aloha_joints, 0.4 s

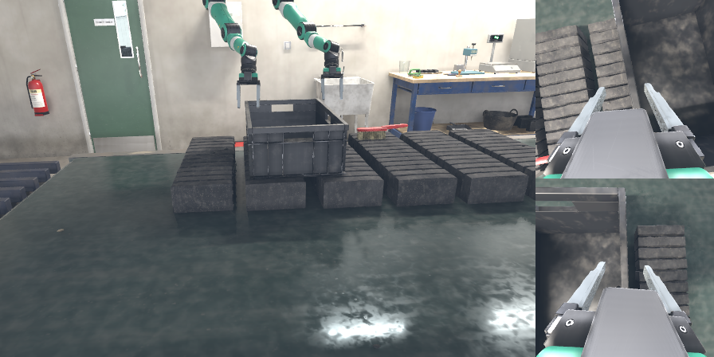R joints -1 52 27 -15 -54 32, 590 -238 389, 44 -20 -88, -42 -91 0, 71. L joints 4 52 28 16 -54 -35, 589 182 388, 44 -20 -87, -42 -91 0, 72. Torso joints 594. Base. Camera 2144 -782 702, -86 35 -37, 38 92 -2
[0.065, 0.900, 0.486, 0.284, -0.949, -0.609, 0.90, -0.023, 0.903, 0.479, -0.265, -0.939, 0.562, 0.89, 0.594, 0.000, 0.000, 0.000]

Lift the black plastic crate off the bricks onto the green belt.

[0.066, 0.903, 0.481, 0.282, -0.948, -0.609, 0.90, -0.024, 0.905, 0.475, -0.262, -0.934, 0.562, 0.89, 0.594, -0.013, -0.069, 0.097]
